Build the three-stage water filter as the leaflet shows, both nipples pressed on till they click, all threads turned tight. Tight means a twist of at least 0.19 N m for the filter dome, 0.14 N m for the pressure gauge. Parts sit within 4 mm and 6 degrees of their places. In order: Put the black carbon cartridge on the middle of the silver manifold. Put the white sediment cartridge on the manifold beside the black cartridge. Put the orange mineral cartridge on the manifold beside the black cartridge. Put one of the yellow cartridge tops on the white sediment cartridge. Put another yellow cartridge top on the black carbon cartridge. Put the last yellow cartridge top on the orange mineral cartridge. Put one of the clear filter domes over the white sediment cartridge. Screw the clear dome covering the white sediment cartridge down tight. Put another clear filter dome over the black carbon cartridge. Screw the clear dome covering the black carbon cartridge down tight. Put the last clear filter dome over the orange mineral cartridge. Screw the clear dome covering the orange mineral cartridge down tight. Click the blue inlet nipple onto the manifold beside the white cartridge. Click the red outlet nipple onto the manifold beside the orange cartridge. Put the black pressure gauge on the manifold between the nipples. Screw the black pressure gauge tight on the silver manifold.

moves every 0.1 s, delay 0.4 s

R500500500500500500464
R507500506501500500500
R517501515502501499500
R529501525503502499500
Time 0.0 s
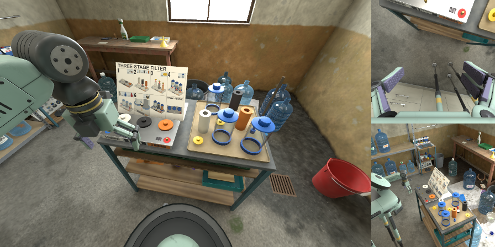C544 R448579308501600503600499506120e417542225

R537501532505503499500e493499540
R543501536507503498500e492504547
R544501537508503497500e496501545
R544500538509503497500e499503549
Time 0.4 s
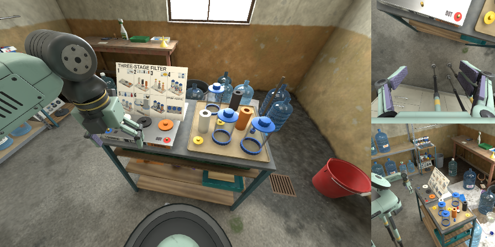C544 R452579312502600505600498505105e416541228

R544499538509504498500e500506551
R544500538509504498500e503506552
R544500538509504498500e506509554
R544499537509503498500e509506549
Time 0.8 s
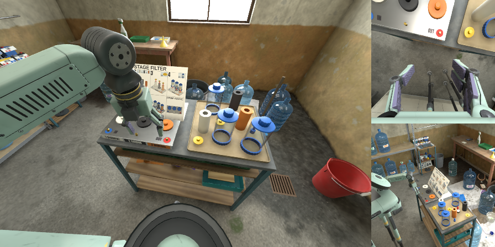C544 R467579324504599512600496502084e415540245

R544499538509503497500e514503547
R544499538509504498500e516507549
R542500537509504498500e518509547
R544500538509504498500e521502542
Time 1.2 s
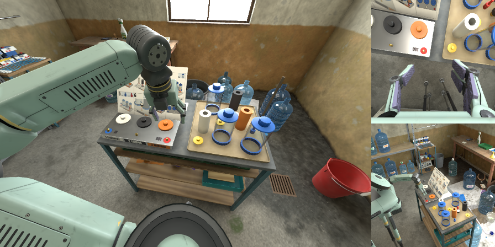C544 R487579342508597524600493495084e416542267

R543499537509503498500e524495535
R544499537510503499500e526498536
R542499537510503499500e527511540
R542499538510503499500e528512539
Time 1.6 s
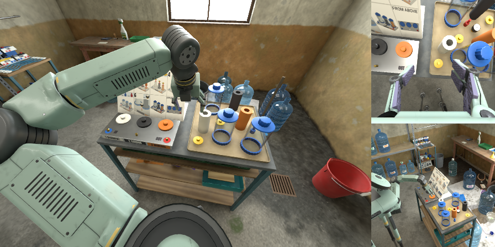C544 R505579357512593535599492489084e423544287

R542500538509503499500
R543499538509503499500
R543499538510503499500
R543499538510503499500
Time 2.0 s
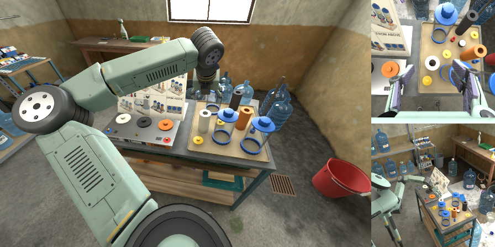C544 R523578372515588545598492484084e434544303

R543499538510503499500
R543500538510503499500
R542502538510503499500
R541506538510503499500
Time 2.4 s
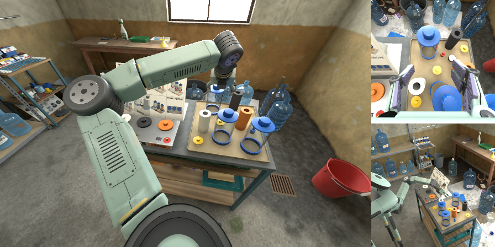C544 R541579387518582555597493479084e447546316

R540512538511503499500
R536521535511503500500
R529531530511503500500
R519533522509502500500
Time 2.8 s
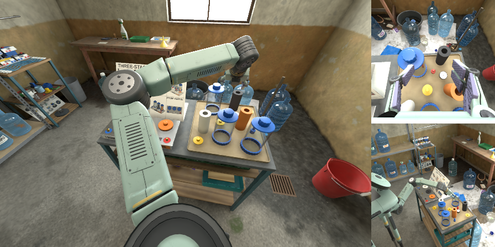C544 R559579402521574564596495474084e463547325

R510530513507501500500
R502519507
R500509502
hold
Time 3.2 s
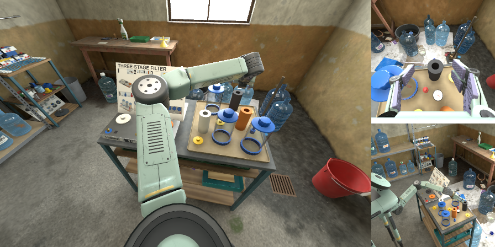C544 R573588415524565572595499469084e476553332

hold
hold
hold
R502509505
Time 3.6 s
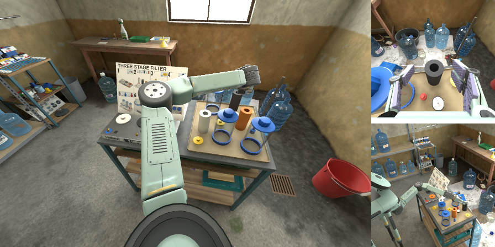C544 R575595417524561575595500469084e478558333

R504519510500501500500
R506528514
R506530515
R506528513501500499500
R505522510
R502518508
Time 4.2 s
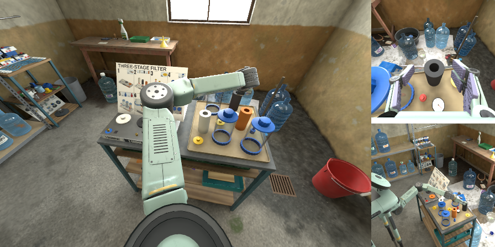C544 R576599419525562575595500469084e479560334

R502514506
R501508504
hold
hold
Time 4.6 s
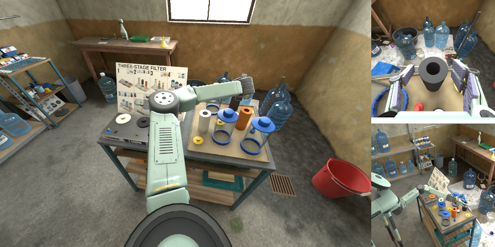C544 R578610424525561575595500468084e483567336

R500500500500500500469
R500500500
hold
hold
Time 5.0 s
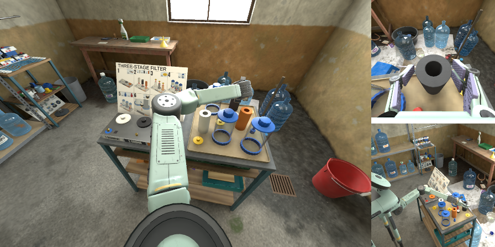C544 R578613426525561575595500468084e484570336

hold
hold
hold
hold
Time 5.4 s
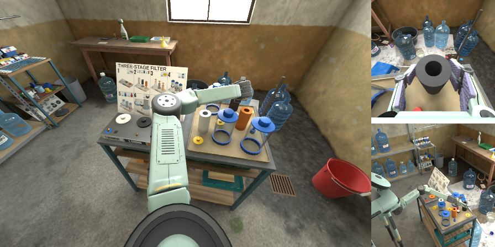C544 R578613426525561575595500468067e484570336

R500500500499500500494
hold
R500500500500500500500
hold
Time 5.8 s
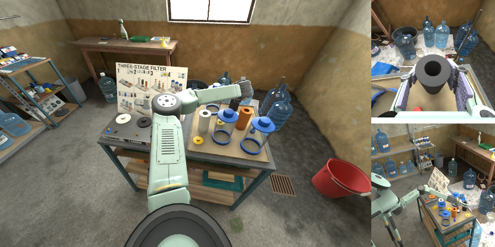C544 R578613426525561575595500468057e484570336

hold
hold
hold
R500486500500499500500
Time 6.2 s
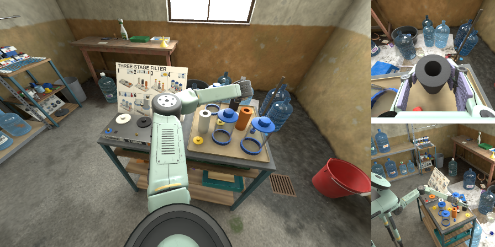C544 R579613426525561575595500468056e484570336

R500470500500498500500
R500452500499497500500
R500444500499496500500
R500441500499496500500
R500441500499496500500e512468494
R499441500499496500500
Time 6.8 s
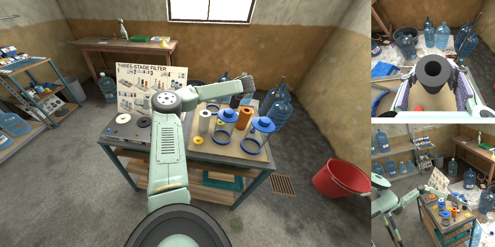C544 R578606426524561575595500470056e484567336

R497440499499495500500
R491444497500495500500
R483447495500494501500e502481493
R468456492500493501500e487488494
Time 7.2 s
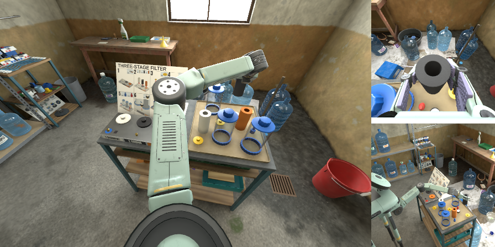C544 R578582426520563575597499475056e488555334

R457471488499493500500e473498496
R448488486499493500500e459506496
R445501485499494500500e454508494
R445510485500494500500
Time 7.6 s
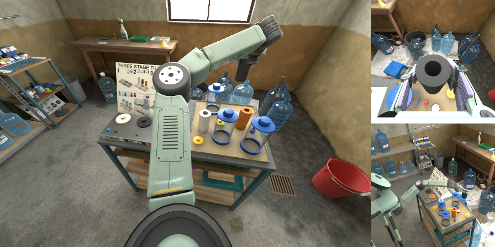C544 R573559424514563576598499482056e491545331

R444515485500495500500
R444516484499495501500
R445516484499495501500
R445516484499495500500
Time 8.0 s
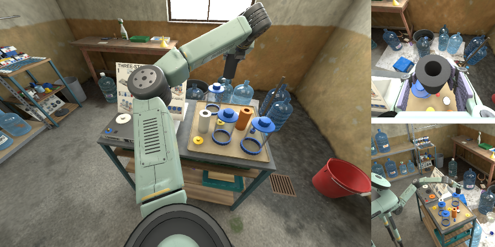C544 R553555419507564577600499491056e477545329

R445517485499495500500
R445516484499495500500
R444517484500494500500
R445516484500494500500
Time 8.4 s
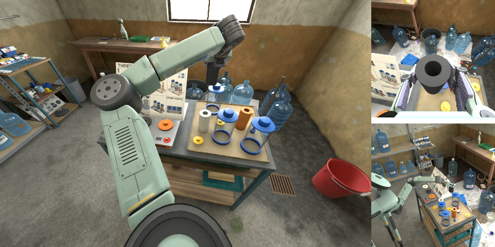C544 R533560413502564577600500497056e457548323

R445516484500495500500
R445516484500495501500
R445515484500495500500
R445515484500495500500
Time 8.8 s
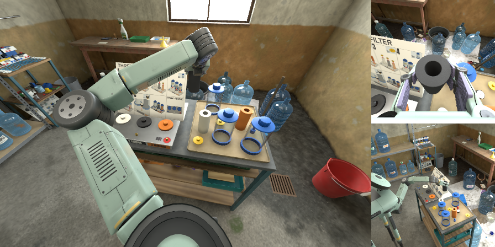C544 R510567406497564577600499504056e439553312

R445515484500495500500
R446515484500495501500
R447515484501495500500
R445517484501495500500
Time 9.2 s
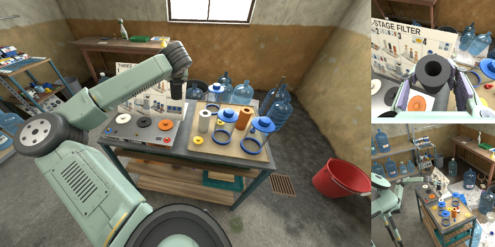C544 R485574399491563577599499512056e425559299

R447520484501495500500
R452524486500495501500
R458529487500495501500
R471529491501496500500
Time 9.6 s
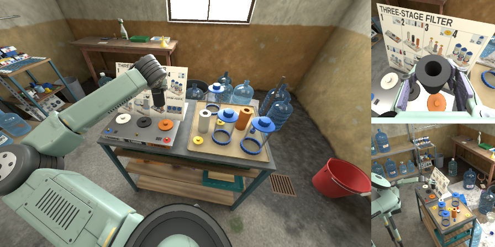C544 R463580393485562577598499519056e415566283

R484525495501497500500
R495514499
hold
hold
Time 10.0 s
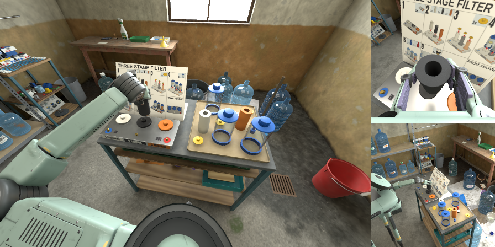C544 R444591387480562576597500526056e409575269

hold
R500504499
R500510498
R500513498
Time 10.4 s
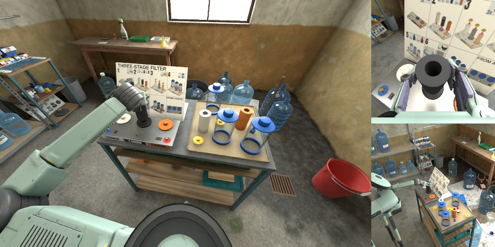C544 R442596387479561576596500527056e408580265

R500512499
R500511500
R500511500
hold
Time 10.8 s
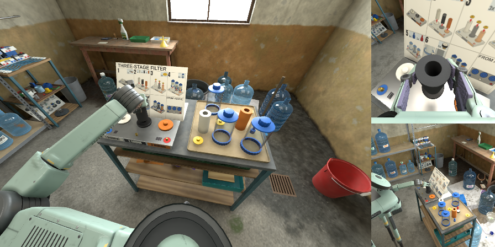C544 R442598386478561576596500527056e408581265

hold
hold
R500500500500500500527
hold
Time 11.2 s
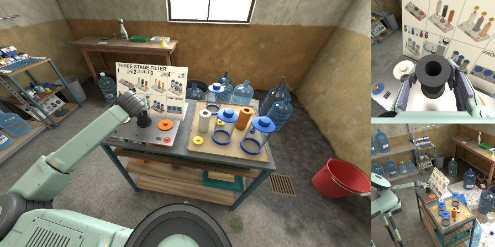C544 R442603386479561576596500527056e408584264

hold
hold
hold
hold
hold
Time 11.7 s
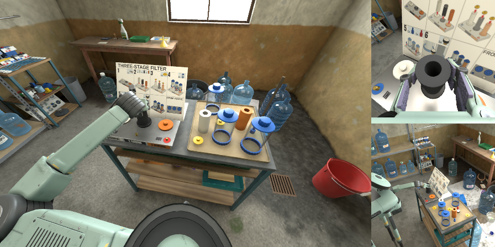C544 R441603386479561576596500527061e408584264

hold
hold
hold
R500486500499502500500
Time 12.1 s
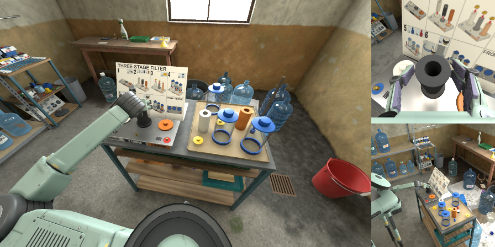C544 R442603386479561576596500527084e408584264

R502470500498504500500
R508456498497507500500
R518456496496510500500
R535468492496514500500
R549486489496515500488
R558501488497516500500
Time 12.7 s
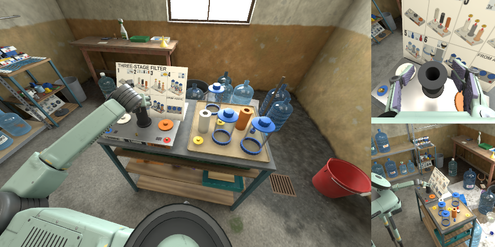C544 R442598386480562576597500525084e408581264

R560506488497516500500
R559508488498515499500
R557507488499515499500e505499516
R557507487499515499500
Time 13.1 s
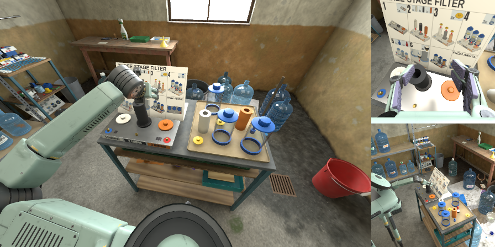C544 R457585383495567574600501505081e409572267

R558507487500516499500
R559507488501516499500
R558508488501516499500
R557508488502515499500
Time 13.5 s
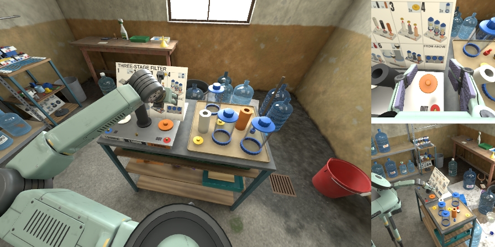C544 R481588377511568572599501484072e411572273

R553509490502514498500
R542512494502511498500
R527513499501507499500
R513509501
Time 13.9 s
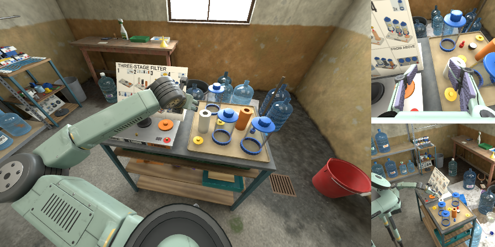C544 R502590373525568569594500465072e414573282

R505503500
hold
hold
R501509505
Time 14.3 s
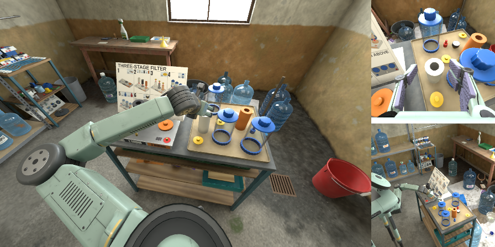C544 R519595370537566566587500451072e418576291

R504518509
R506527512
R507529513501500499500
R506527512
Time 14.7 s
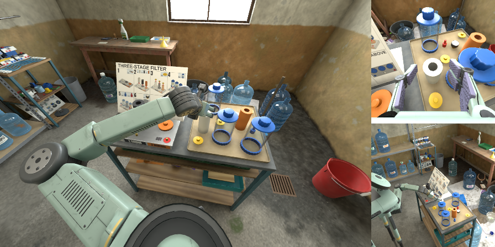C544 R521596370537565566587500451072e418577292

R505521509
R504516507
R503512505
R502507503
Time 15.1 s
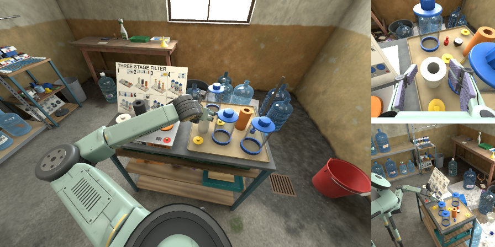C544 R523607375538565566587500450072e420583295

hold
hold
R500500500500500500482
hold
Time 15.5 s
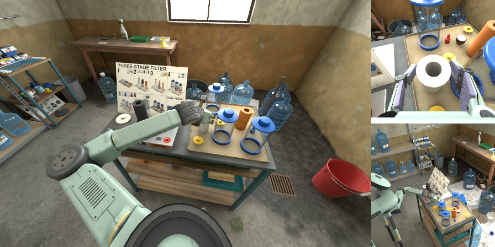C544 R525613378538565566587500450072e422588297

hold
hold
hold
R500500500500500500496
hold
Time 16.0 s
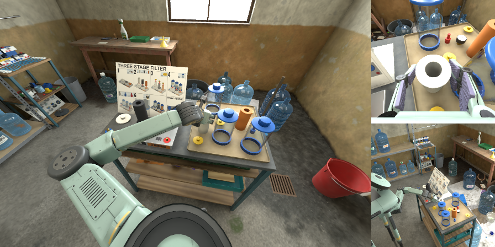C544 R525613378538565566587500450066e422588297

hold
hold
hold
R499486500500499500500
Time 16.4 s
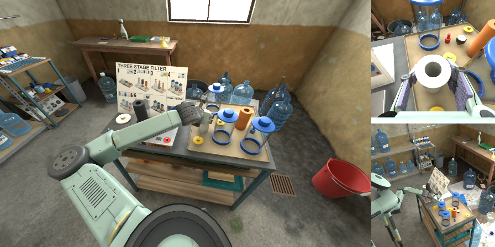C544 R525613378538565566587500450056e422588297

R498470500499498500500e500476504
R495454501498497501500
R489446502498495501500
R479445503498493500500
R470451504498492500500
R461458505498491501500
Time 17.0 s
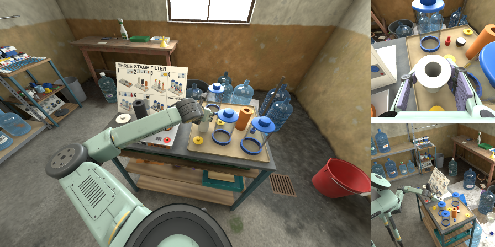C544 R525608378537565566588499452055e422584297

R453465506497489501500
R448475507497488501500
R444480508498488501500
R444484507498488501500
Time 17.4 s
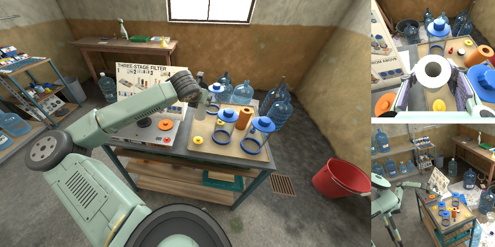C544 R519589379532567567591499458055e421570296

R442485507498488501500
R443486507499488501500
R441485508500488501500
R442485507500488501500
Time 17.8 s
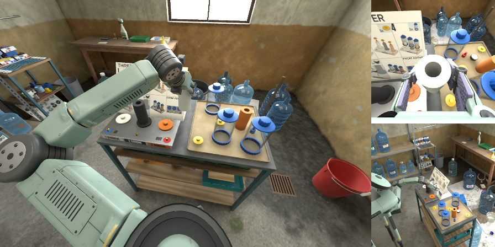C544 R496575382519570569597498474055e418564288

R442486507500488501500
R442486507500487501500
R441485507501487501500
R442485507502488501500
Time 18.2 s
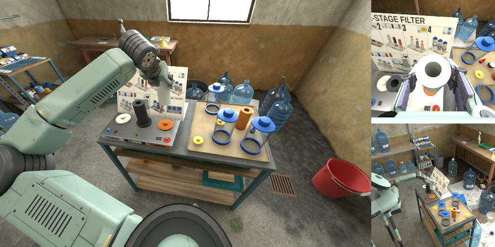C544 R473569385507571570600499491055e414561280

R441486507502488501500
R442492507502487501500
R442500507503487501500
R447516506504487502500
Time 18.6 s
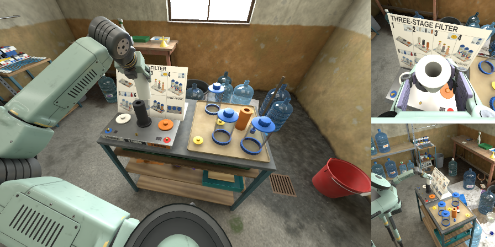C544 R449563388495572570600500508055e413558274

R456531505504489501500
R471545504503491501500
R482554502502493501500
R493557501502495501500
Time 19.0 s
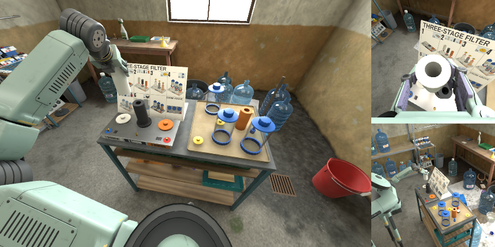C544 R428559391484570569597500523055e412557271

R498555500501496500500
R501543500501498500500
R501531500500499500500
R501516500500499500500
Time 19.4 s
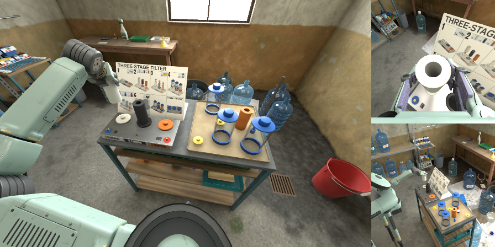C544 R411576393472566569593500538055e410567268

hold
hold
hold
R500505499
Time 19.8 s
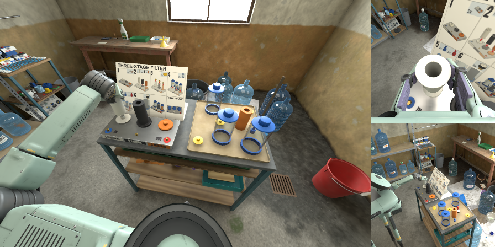C544 R411594393469565569591500541055e408577265

R500510499
R500513499501500500500
R500512499
R500512499
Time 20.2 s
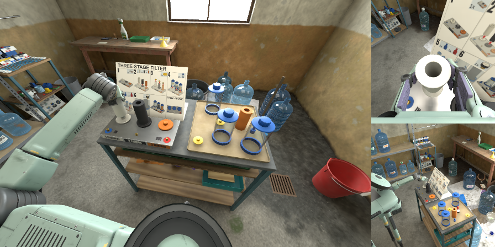C544 R411595393468565569591500542055e408578266

R500511500
R500507500
hold
hold
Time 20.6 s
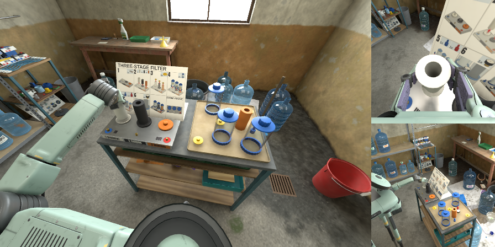C544 R411600392468564569591500542055e408580264

hold
R500500500500500500528
hold
hold
hold
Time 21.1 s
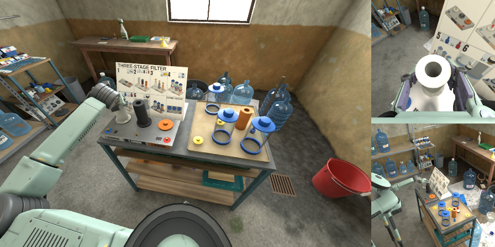C544 R411603392468564570591499542055e408582264

hold
hold
hold
hold
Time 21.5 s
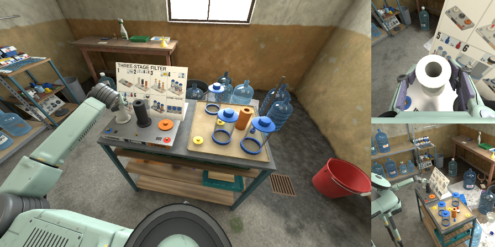C544 R411603392468564570591499542070e408582264

R502486497499501500500
R504471493
R506455488499502501500
R508448486498502500500
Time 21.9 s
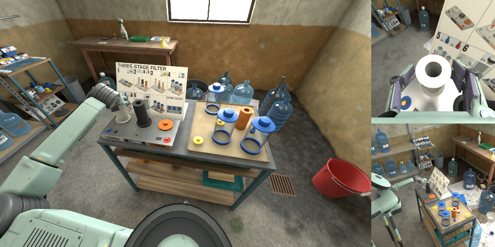C544 R411603392468564570591499542084e408582264

R515445485497503500500
R523449485496504500490
R534458486496505500500
R543466487495506500500
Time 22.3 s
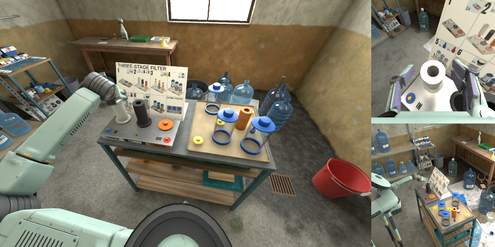C544 R412590389469565569592501540084e408577263

R552478489494507501500
R555489492494508501500
R560499494494508500500
R560504495494508500500
